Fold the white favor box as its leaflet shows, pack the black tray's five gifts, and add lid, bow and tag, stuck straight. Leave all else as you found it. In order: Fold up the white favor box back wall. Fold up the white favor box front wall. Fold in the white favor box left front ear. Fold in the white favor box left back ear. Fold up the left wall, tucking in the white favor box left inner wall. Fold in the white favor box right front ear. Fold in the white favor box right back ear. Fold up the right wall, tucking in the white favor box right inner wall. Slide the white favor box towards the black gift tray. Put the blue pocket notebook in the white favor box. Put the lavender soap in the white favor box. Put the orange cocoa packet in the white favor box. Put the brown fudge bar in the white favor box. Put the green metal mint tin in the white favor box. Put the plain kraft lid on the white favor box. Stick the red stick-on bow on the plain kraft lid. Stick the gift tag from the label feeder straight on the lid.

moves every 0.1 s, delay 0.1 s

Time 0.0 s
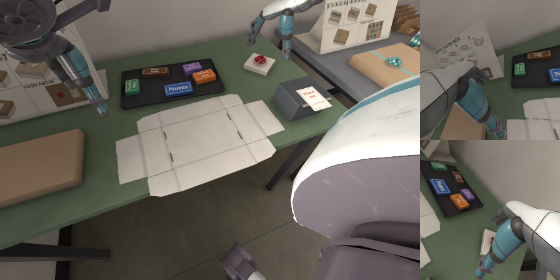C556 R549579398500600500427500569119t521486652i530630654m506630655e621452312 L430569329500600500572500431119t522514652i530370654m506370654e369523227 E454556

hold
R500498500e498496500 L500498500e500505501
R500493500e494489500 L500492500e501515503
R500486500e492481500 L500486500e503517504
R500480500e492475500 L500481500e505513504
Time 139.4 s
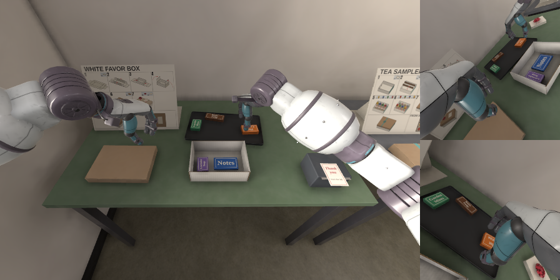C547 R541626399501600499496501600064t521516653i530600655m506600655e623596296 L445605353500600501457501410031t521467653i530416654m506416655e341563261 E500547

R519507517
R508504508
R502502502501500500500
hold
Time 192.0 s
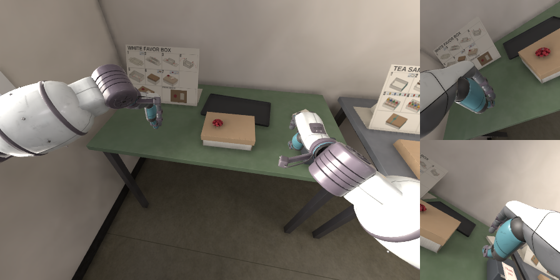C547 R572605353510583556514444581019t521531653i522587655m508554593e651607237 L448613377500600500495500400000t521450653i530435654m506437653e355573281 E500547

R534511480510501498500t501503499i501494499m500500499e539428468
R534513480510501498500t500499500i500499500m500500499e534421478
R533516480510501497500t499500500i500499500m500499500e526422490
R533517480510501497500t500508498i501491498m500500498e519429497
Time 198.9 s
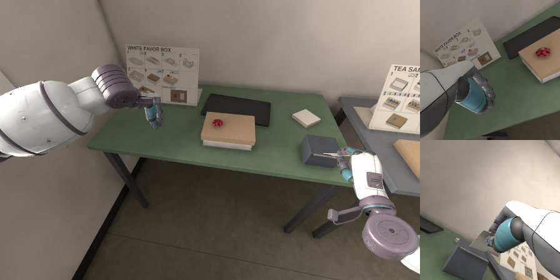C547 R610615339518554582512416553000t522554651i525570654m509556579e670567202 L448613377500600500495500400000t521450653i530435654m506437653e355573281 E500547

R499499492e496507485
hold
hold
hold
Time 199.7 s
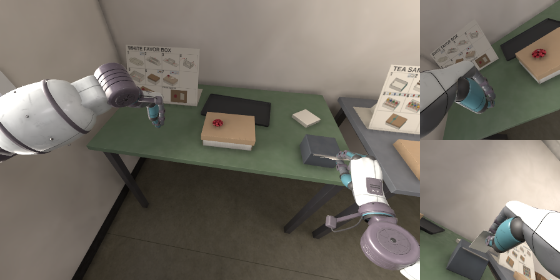C547 R606615337519554582512416552000t522554651i525570654m509556579e669573199 L451613379500600500489500401000t521450653i530435654m506437653e357573283 E500547

R479500517e478553500 L520498508500511500500
R478499517500500501500e476552502 L521497508500512500500
R475499520e475549512 L525498510500514500500
R470499524500500501500e475546523 L529497513501516499500
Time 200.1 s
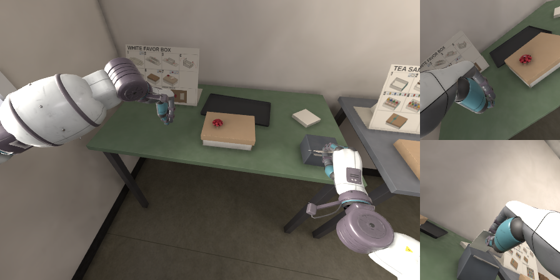C547 R597614344520554582514416552000t522554651i525570654m509556579e660595200 L460612382499600500472499404000t521450653i530435654m506437653e361574289 E500547

R468500527t501504499e473544530 L532498515500518499500
R463498531500500501500e468546536 L537497517500521499500
R458498535500500502500e461547542 L542496518500524499500
R455498537500500502500e456544546 L545497518500525500500
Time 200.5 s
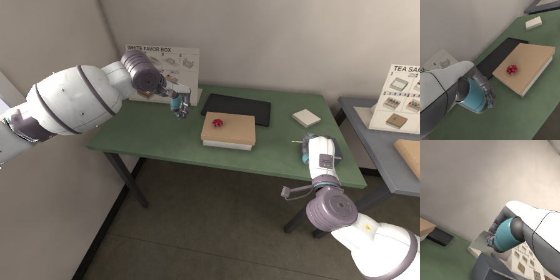C547 R583614356521554581516416552000t522553652i525570654m509556579e647616213 L474611389500600500447500415000t521450653i530435654m506437653e370574298 E500547

R454498538500501502500e454539547 L546496520500525500500
R454498538e452534547 L546496520500526499500
R454498537500500501500e452528546 L546495520501526499500
R454498537500500502500e452522545 L546496519501526499500
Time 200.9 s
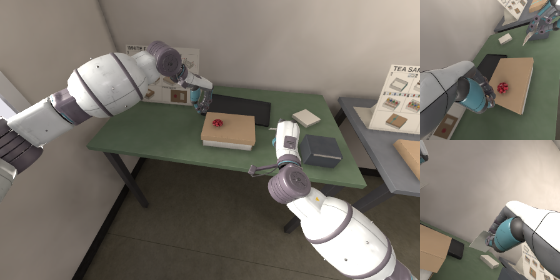C547 R564613372522555581518416552000t522553652i525570654m509556579e626634233 L494609397499600499419499442000t521450653i530435654m506437653e387573311 E500547

R454498537501501502500e451517543 L546495519500526500500
R456499536e452512541 L545496519500525500500
R459499534500500501500e455508537 L542496518501523500500
R469499526500500501500e466504527 L532498513501518500500
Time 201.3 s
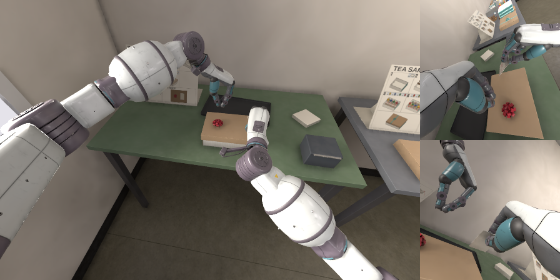C547 R544612388522554581521416551000t522553652i525570654m509556579e604642253 L514607406500600499402500478000t521450653i530435654m506437653e411570324 E500547

R480499516500500501500e478502517 L521497508501511500500
R491500507500500501500e490501507 L509499503501505500500
Re498500502
R500500500 L500498500
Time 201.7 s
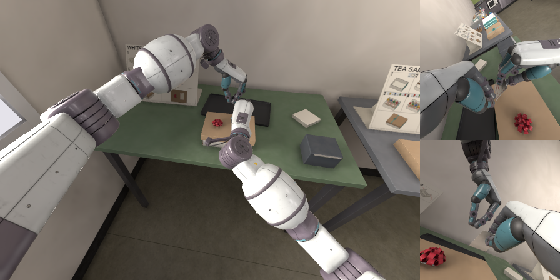C547 R534611396522555581522417551000t522553652i525570654m509556579e593643261 L524607410500600500400500497000t521450653i530435654m506437653e426568329 E500547

L500500500500500500500
hold
hold
hold
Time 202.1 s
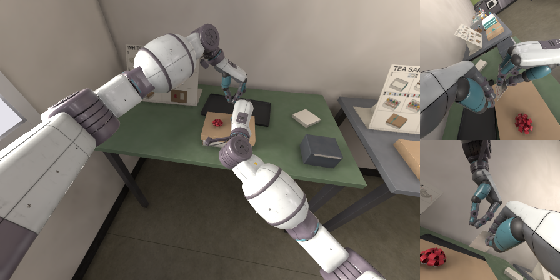C547 R534611396522555581522417551000t522553652i525570654m509556579e593643261 L524606410500600500400500497000t521450653i530435654m506437653e426567329 E500547

R501504500t501506498i500495498 L501501500
R502510500500499501500t501510497i501491497 L502503501
R503517500500497501500 L503505501
R503522500501496501500i502490497 L504506501
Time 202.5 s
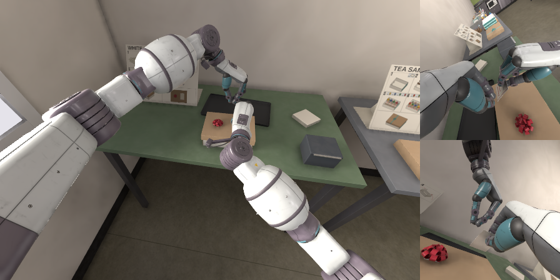C547 R534614396520555581522417551000t522554652i524570654m509556579e594643260 L525607410500600500400500497000t521450653i530435654m506437653e427568329 E500547

R502522496t502510496e509501488 L506507501
R500519491i502489496 L506508500
R499518490 L505507500
R498518491 L505507500
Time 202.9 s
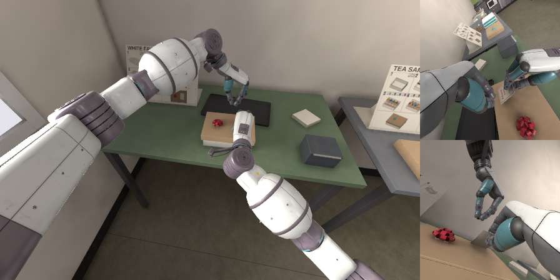C547 R535623394518554582521417551000t522555652i525570654m509556579e597644255 L527611410500600500400500497000t521450653i530435654m506437653e429569329 E500547

R499512494 L504505500
R499509496 L503504500499499501500
hold
L500500500500500500500
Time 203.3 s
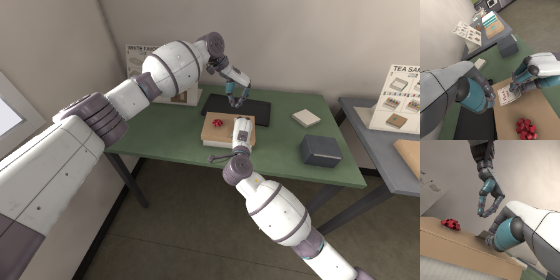C547 R534628392518555582521417551000t522555652i525570654m509556579e597646251 L529612410499600499400499496000t521450653i530435654m506437653e431570329 E500547

hold
R500500500
L500501500
L503504498
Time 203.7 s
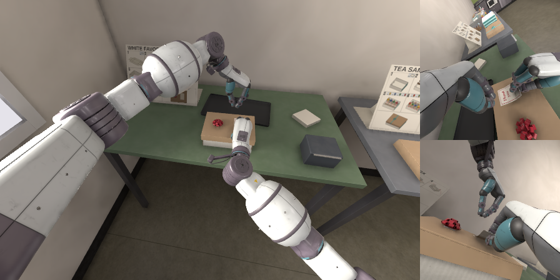C547 R534628392518554582521417551000t522555652i525570654m509556579e597646251 L529612410500600500400500497000t521450653i530435654m506437653e431570329 E500547

L506508494
L510516488
L513522485
L512525486
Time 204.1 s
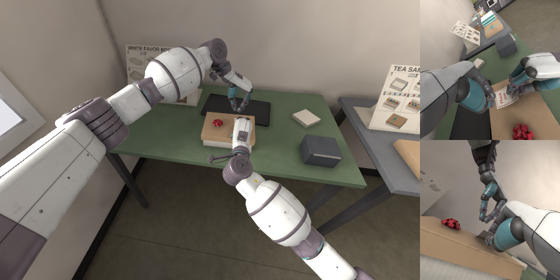C547 R534628392518555582521417551000t522555652i525570654m509556579e597646251 L532618407500600500400500497000t521450653i530435654m506437653e431572328 E500547

L508525489
L504522494e498509497
L501517498
L500509500
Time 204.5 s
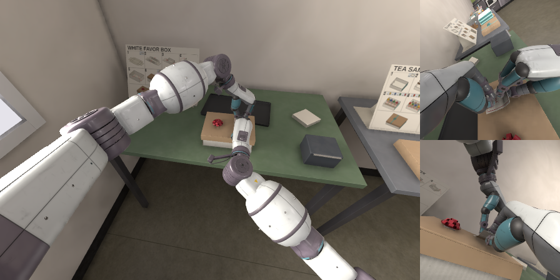C547 R534628391518555582521417551000t522555652i525570654m509556579e597646251 L535627403499600500400499497000t521450653i530435654m506437653e431578326 E500547

L500507500
hold
L499506500
hold
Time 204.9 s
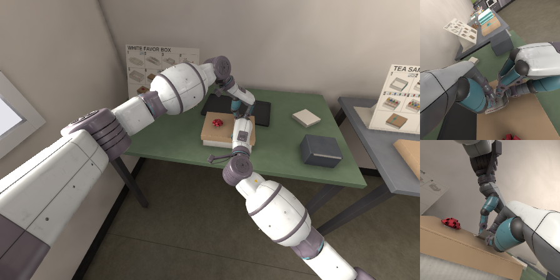C547 R534628392518555582521417551000t522554652i525570654m509556579e597646251 L535628403500600500400500497000t520451653i530437654m506437653e431579326 E500547

Lt501497499
Rt502509497i501493498 Li500501500
Rt500503499i500498499
Rt500499500i500501500 Lt501498499
hold
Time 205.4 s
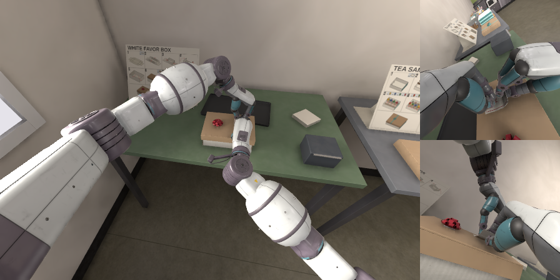C547 R534628392518555582521417551000t522554652i525570654m509556579e597646251 L535628403500600500400500497000t520451653i530437654m506437653e431579326 E500547

Rt500499500i500501500
Ri500501500
Rt500498500i500502500 Li500499500
Ri500502500 Li500499500
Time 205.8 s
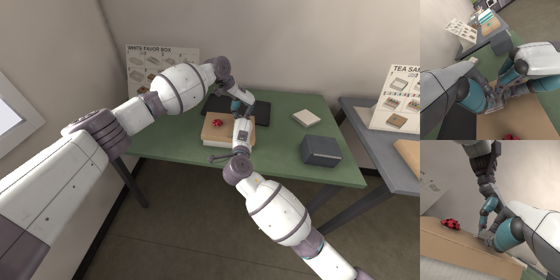C547 R534628392518554582521417551000t522552652i525572654m509556579e597646251 L535628403500600500400500497000t520451652i530437654m506437653e431579326 E500547

hold
Rt500498500i500499500
Rt500497500i500499500
R500500499500499500500t500490500i499504500m500499503
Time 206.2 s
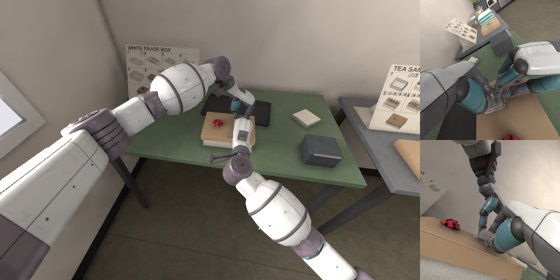C547 R534628392518554582521416551000t522551652i525573654m509556579e597646251 L535628403500600500400500497000t521451652i530437654m506437653e431579326 E500547

R500500499500498501500t500485500m500500505
R500500499499499500500t499484501m500499510
R499499498499501499500t499484502i499501501
R499500498t498485503m500501505
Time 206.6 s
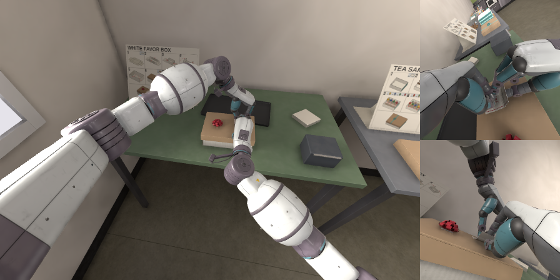C547 R534626392516554582521416551001t523544651i524577654m509555584e598645251 L535629403500600500400500497000t521451652i530436654m506437653e431579326 E500547

R499500498t498486502m500500503
R498501496t498487503m500500503e503498499
R498502493i500501500
R498502491m500500502 Li500501500
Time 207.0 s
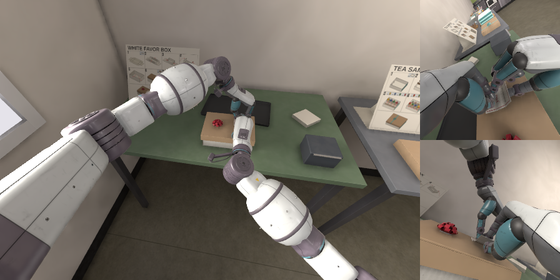C547 R534625391518554582521416551008t522538652i523577655m509554591e597645251 L535629403500600500400500497000t521451652i530436654m506437653e431579326 E500547

R498503490
R499502491 Lt501496499i500502499m500501500
R499503493t499492502 Lt502490497i500506498m500502499
R500503495t499494502 Lt502487496i499508497m500503499
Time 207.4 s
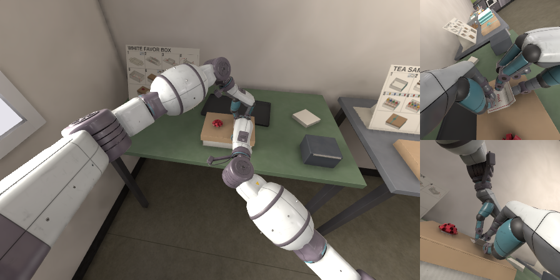C547 R534624387517554582521416551011t521535653i523578655m509554592e598646249 L535629403500600500400500497000t521451652i530436654m506437654e431579326 E500547

R500503496
Rt499495501 Lt502488497i499508497
Rt499496501
Rt499497500 Lt503488496
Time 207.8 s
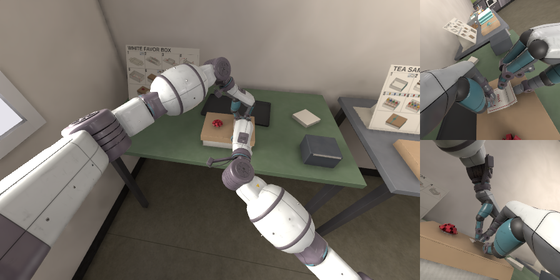C547 R533624386517554582521416551011t521535654i523578655m509554593e598646248 L535629403500600500400500497000t520449652i530437654m506438653e431579326 E500547

Rt499498500
hold
R500502498t499498500
R500501496t499499500
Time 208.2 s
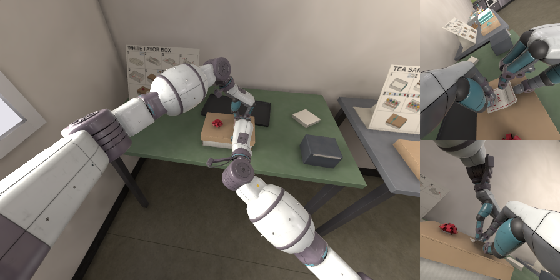C547 R533624386517554582521416551010t521536654i523578655m509554593e598646248 L535629403500600500400500497000t520448652i530436654m506438653e431579326 E500547

R499499492 L499501500
R499496488t499499500 L499499500
R500493485t500502500e506499493 L500493499t502495498i499504498m500498500
R503491484e509498493 L500486496t501505500i500493500m500491500
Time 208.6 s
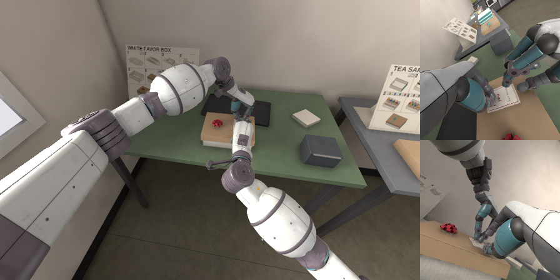C547 R533624382517555582521417551011t520535654i523578655m509554593e598646246 L535629403500600500400500497000t520448652i530436654m506438653e431579326 E500547

R507488484t501503500 L499486491t501512501i500486502m500490501
R510487484 L498492486t501512501i500488501m500488501
R512486484 L498497483i500494500
R512487484 L498502483i500499499
